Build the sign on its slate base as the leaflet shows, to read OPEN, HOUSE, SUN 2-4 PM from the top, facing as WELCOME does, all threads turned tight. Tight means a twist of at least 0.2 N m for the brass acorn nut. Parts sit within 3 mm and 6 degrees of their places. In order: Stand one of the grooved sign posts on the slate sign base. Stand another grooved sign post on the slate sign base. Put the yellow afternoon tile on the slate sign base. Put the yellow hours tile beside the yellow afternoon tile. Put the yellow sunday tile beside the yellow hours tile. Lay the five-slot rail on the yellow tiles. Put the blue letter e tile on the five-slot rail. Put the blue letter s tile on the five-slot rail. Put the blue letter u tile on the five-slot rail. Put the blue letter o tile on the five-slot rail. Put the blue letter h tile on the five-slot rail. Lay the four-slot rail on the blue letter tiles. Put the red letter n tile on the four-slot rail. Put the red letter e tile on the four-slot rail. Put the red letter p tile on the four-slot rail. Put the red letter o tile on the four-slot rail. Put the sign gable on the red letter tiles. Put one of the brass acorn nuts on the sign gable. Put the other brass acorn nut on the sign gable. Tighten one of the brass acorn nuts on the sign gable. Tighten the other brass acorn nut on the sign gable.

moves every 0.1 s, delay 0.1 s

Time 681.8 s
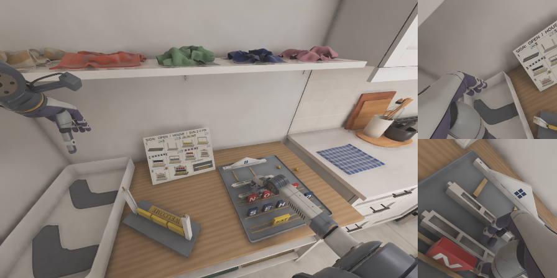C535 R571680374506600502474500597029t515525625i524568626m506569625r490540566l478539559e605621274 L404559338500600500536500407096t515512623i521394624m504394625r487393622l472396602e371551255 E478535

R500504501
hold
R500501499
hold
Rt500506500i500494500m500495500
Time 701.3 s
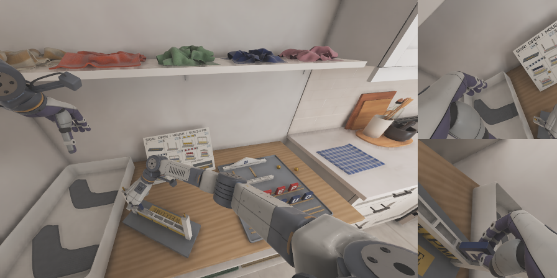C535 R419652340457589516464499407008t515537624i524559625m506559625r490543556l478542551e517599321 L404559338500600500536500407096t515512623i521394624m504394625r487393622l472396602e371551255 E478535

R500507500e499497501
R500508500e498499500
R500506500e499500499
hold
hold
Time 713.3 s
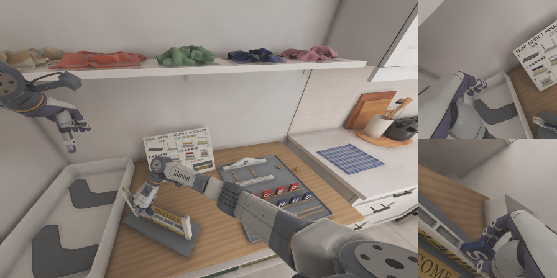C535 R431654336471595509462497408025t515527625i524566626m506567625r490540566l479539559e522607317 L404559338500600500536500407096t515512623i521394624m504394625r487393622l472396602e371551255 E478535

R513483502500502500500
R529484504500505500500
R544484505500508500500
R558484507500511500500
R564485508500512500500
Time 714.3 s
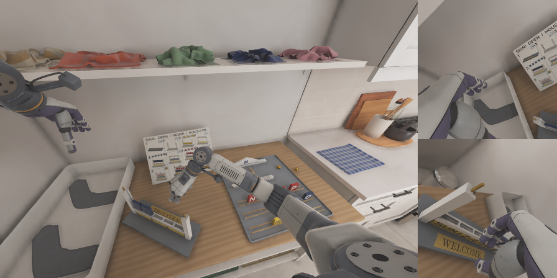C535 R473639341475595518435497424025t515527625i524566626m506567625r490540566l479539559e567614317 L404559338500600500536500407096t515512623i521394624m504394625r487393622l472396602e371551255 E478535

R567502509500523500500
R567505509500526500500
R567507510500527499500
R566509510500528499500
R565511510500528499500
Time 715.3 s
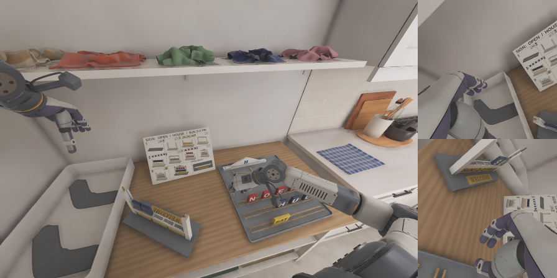C535 R538646350500596530400499504025t515527625i524566626m506567625r490540566l479539559e623590284 L404559338500600500536500407096t515512623i521394624m504394625r487393622l472396602e371551255 E478535

R549512507500523499500e515477477
R548512507500523500500e509503468
R555513507500525499500e505520458
R563514508500528499500
R567514508500529499500
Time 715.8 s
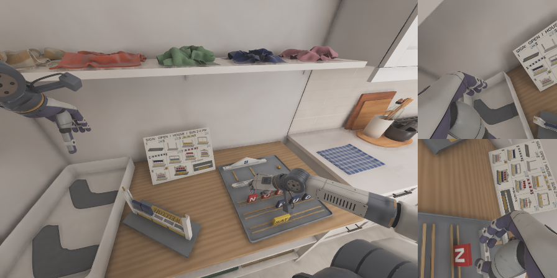C535 R567653354513596526412499548025t515527625i524566626m506567625r490540566l479539559e630585267 L404560338500600500536500407096t515512623i521394624m504394625r487393622l472396602e371551255 E478535

R568515508500530499500
R566515508500530498500
R565516507500531498500
R563517508500531499500
R559517507500529499500
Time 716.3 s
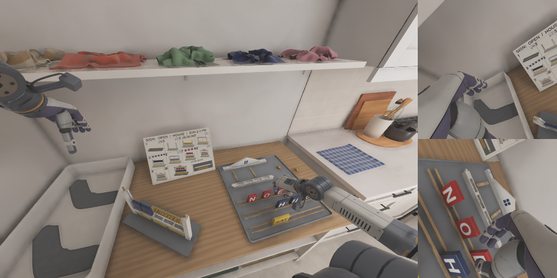C535 R597659357524595518442500581025t515527625i524566626m506567625r490540566l479539559e628594255 L404560338500600500536500407096t515512623i521394624m504394625r487393622l472396602e371551255 E478535

R546514506500524499500
R532511504500517499500
R516506503500510499500
hold
hold
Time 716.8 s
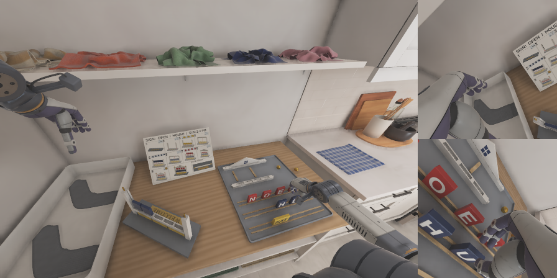C535 R617665358530595508474500597025t515527625i524566626m506567625r490540566l479539559e622603252 L404560338500600500536500407096t515512623i521394624m504394625r487393622l472396602e371551255 E478535

hold
hold
R499509499
R499517499501499500500t500506500i500494500m500495500
R499521499
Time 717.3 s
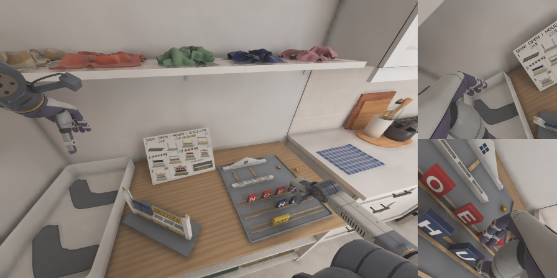C535 R617666359530595508475500597025t515527625i524566626m506567625r490540566l479539559e622604252 L404560338500600500536500407096t515512623i521394624m504394625r487393622l472396602e371551255 E478535

R500518500t500506500i500494500m500495500
R500512500t500506500i500494500m500495500
Rt500505500i500494500m500495500
Rm500495500
Rt500503499i499497499m500499500
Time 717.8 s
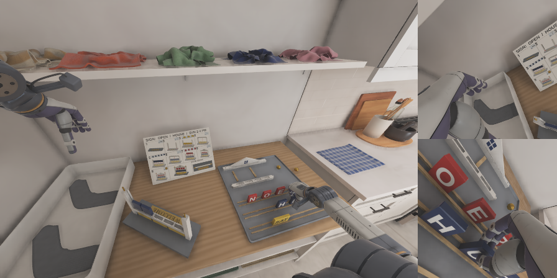C535 R617673358530595509474499597010t515534625i524558626m506559625r490540566l479539559e620607252 L404560338500600500536500407096t515512623i521394624m504394625r487393622l472396602e371551255 E478535

Rt500508497i499496498m500498498r500500499
Rt501513496i498494498m500497498r500500497l500500498
Rt501515495i498492497m500495497
Rr500500497l501500497
Rt501513496r500500497
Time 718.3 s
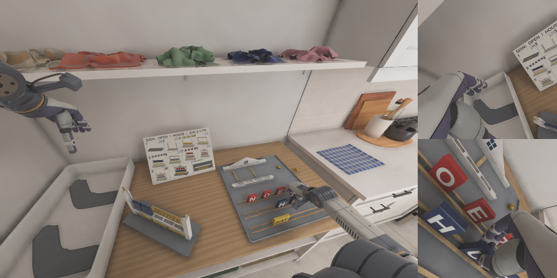C535 R617673358530595509474499597008t515535625i524557626m506558625r490540563l479539557e620607252 L404560338500600500536500407096t515512623i521394624m504394625r487393622l472396602e371551255 E478535

R500495500r500500497l501501498
R500486500r500500497l500500498
R496472499
R489458496t502513496r500501497l500500498
R478451494500498500500
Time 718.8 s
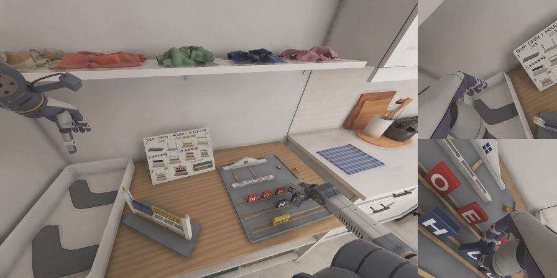C535 R616666358530595509474499597008t515535625i524557626m506558625r490540560l479539554e621605251 L404560338500600500536500407096t515512623i521394624m504394625r487393622l472396602e371551255 E478535

R465451492500497500500
R453458492500494500500r500501498l500501498
R445466494499491500500
R440475495499487500500
R437482496500483500500r499502499l500501499e505491522
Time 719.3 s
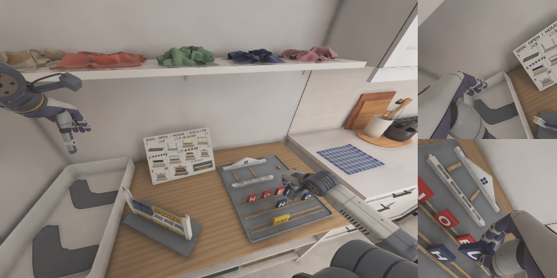C535 R593644355529595512463500593008t515535625i524557626m506558625r490541556l478541551e624601253 L404560338500600500536500407096t515512623i521394624m504394625r487393622l472396602e371551255 E478535

R435489495500480500500
R434493495500478500500
R435496494499476501500
R434498493499474501500
R435499491500473501500
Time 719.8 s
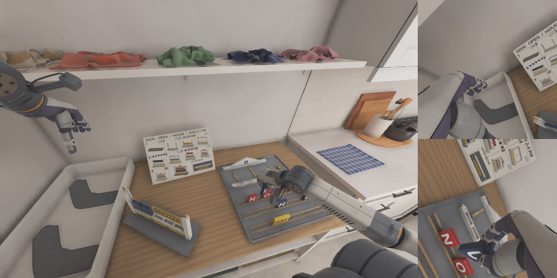C535 R561641353523595522431500573008t515535625i524557626m506558625r490543556l478541551e626595268 L404559338500600500536500407096t515512623i521394624m504394625r487393622l472396602e371551255 E478535

R435501491500472501500
R435502490500471501500e485507538
R435503490500470500500e477519535
R434504489500469501500e469529532
R435504489500468501500e464530531
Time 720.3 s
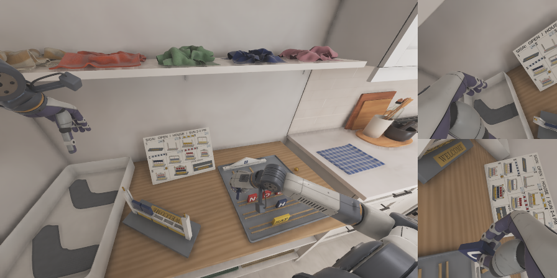C535 R532642348513595530407501537008t515535625i524557626m506558625r490543556l478541551e620597282 L404559338500600500536500407096t515512623i521394624m504394625r487393622l472396602e371551255 E478535

R435505488499468501500
R435504488500468501500
R436505487500468501500
R437505487500468501500
R436506486500467500500
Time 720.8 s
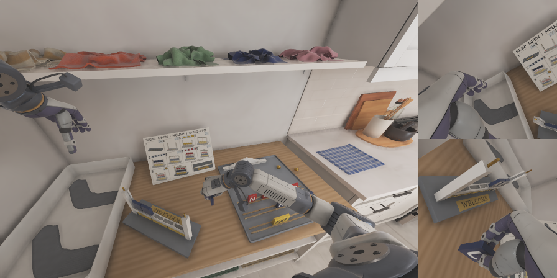C535 R500644343495595531401500484008t515535625i524557626m506558625r490543556l478541551e601611298 L404560338500600500536500407096t515512623i521394624m504394625r487393622l472396602e371551255 E478535

R437506486500467500500
R436506486500467500500
R437506487499467500500
R436506486499466501500
R437506486500466501500
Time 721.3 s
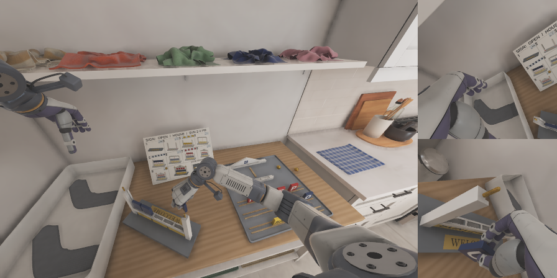C535 R469647336480595523425500434008t515535625i524557626m506558625r490543556l478541551e571616313 L404560338500600500536500407096t515512623i521394624m504394625r487393622l472396602e371551255 E478535

R442506486500469501500
R450505489500474500500
R465505492500481500500
R480506495501489500500
R493507498501495500500t503513496i499493498m499495498
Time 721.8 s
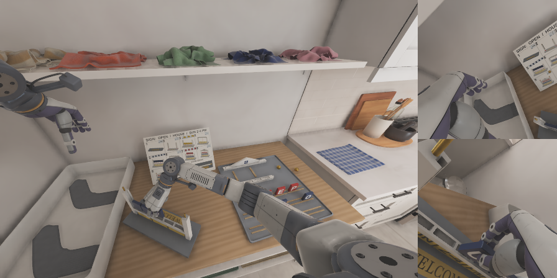C535 R445650330472595512460500408008t515535625i524557626m506558625r490543556l478541551e541612319 L404560338500600500536500407096t515512623i521394624m504394625r487393622l472396602e372551255 E478535

hold
hold
hold
hold
R500501500499501500500
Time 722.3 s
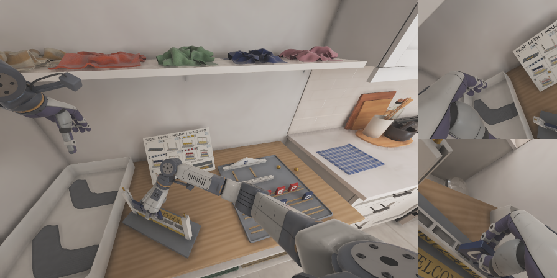C535 R443651330471595512463500407008t515535625i524557626m506558625r490543556l478541551e537612319 L404560338500600500536500407096t515512623i521394624m504394625r487393622l472396602e371551255 E478535

R500502501498502499500
R500502501498503498500
R500502501498502498500
R500503500
R500504500
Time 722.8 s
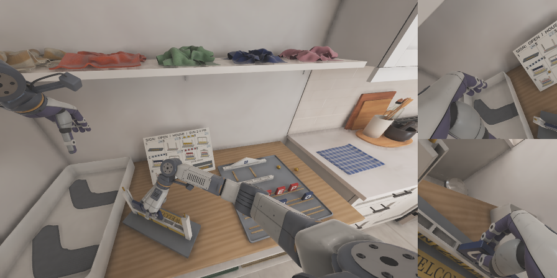C535 R444652330473596510460498408008t515535625i524557626m506558625r490543556l478541551e537612319 L404560338500600500536500407096t515512623i521394624m504394625r487393622l472396602e371551255 E478535

R500506500
R500508500
R500506500
hold
hold
